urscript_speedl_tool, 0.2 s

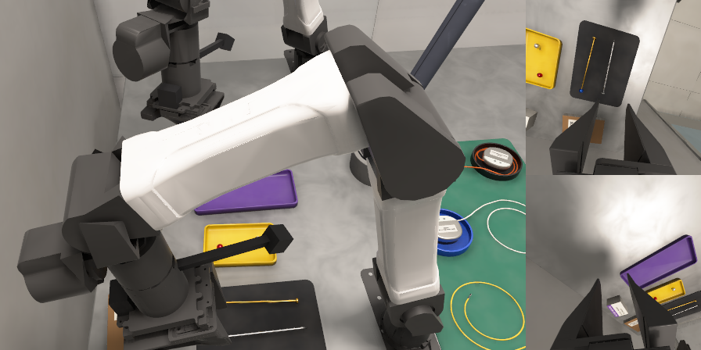R -109 547 640, -3 99 -13, 95 -1 -31, 44. L -47 545 283, 17 99 3, 15 1 -99, 44. Camera 635, 0 72 69, 100 0 0

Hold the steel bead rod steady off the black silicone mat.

speedl(in_tool([-0.128, 0.068, 0.041, -0.05, -0.08, -0.66]), a=5) # right
rq_move(105) # right
speedl(in_tool([0.057, -0.003, 0.023, 0.00, 0.05, 0.01]), a=5) # left
rq_move(105) # left
